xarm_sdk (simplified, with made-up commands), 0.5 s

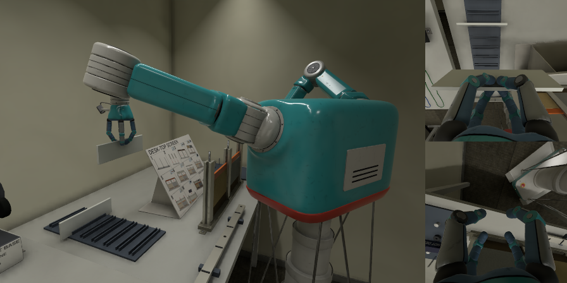R 381 -197 148, 0 0 -100, -16 99 0, 49, tips 0 -31 123, 32 0 123, 0 31 123, -31 0 123. L 408 506 315, 0 0 -100, 99 -13 0, 9, tips 0 11 121, 11 0 122, 0 -11 121, -12 0 121. Base. Camera -404 637 477, 84 -51 -19, -51 -86 3
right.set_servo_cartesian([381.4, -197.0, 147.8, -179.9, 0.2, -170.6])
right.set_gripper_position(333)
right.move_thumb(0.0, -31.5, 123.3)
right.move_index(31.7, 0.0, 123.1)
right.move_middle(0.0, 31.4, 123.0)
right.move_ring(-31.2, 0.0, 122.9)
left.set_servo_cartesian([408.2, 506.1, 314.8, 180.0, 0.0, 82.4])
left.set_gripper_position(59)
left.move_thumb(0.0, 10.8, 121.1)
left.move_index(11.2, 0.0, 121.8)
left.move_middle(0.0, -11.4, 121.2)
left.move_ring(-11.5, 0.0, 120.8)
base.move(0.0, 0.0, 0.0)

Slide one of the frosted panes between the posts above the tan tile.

right.set_servo_cartesian([381.7, -197.2, 147.5, -179.9, 0.2, -170.6])
right.move_thumb(0.0, -31.8, 123.2)
right.move_index(31.8, 0.0, 123.1)
right.move_middle(0.0, 31.5, 122.9)
right.move_ring(-31.3, 0.0, 122.8)
left.set_servo_cartesian([384.7, 395.1, 334.7, 180.1, 0.0, 82.9])
left.set_gripper_position(0)
left.move_thumb(0.0, -3.3, 112.0)
left.move_index(-12.7, 0.0, 104.9)
left.move_middle(0.0, 11.1, 105.8)
left.move_ring(9.7, 0.0, 106.4)
